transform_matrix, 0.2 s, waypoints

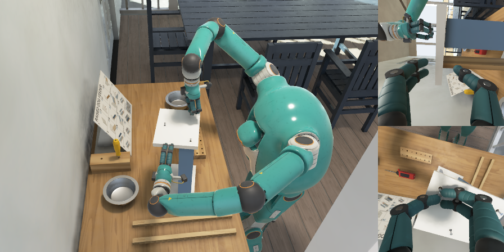R 395 -60 405, -5 0 -100, -26 97 1, 0, tips 0 -9 129, 12 8 130, -12 6 130. L 508 135 368, -22 -98 0, 0 0 -100, 49, tips 0 33 145, 12 -33 147, -12 -32 147. Base. Camera 566 958 1283, -11 -72 -68, -99 12 4
right matrix: -0.966 -0.255 -0.047 0.395 -0.255 0.967 -0.004 -0.060 0.047 0.008 -0.999 0.405; gripper: 0.000; thumb: 0.000 -0.009 0.129; index: 0.012 0.008 0.130; middle: -0.012 0.006 0.130
left matrix: -0.976 0.001 -0.219 0.508 0.219 0.003 -0.976 0.135 0.000 -1.000 -0.003 0.368; gripper: 0.049; thumb: 0.000 0.033 0.145; index: 0.012 -0.033 0.147; middle: -0.012 -0.032 0.147
base: 0.000 0.000 0.000

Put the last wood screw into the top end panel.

right matrix: -0.966 -0.255 -0.047 0.395 -0.255 0.967 -0.003 -0.060 0.046 0.009 -0.999 0.402; thumb: 0.000 -0.008 0.128; index: 0.012 0.005 0.129; middle: -0.012 0.005 0.129
left matrix: -0.976 0.009 -0.216 0.508 0.216 -0.005 -0.976 0.135 -0.009 -1.000 0.003 0.368; gripper: 0.050; middle: -0.012 -0.033 0.147
base: 0.001 0.000 0.000
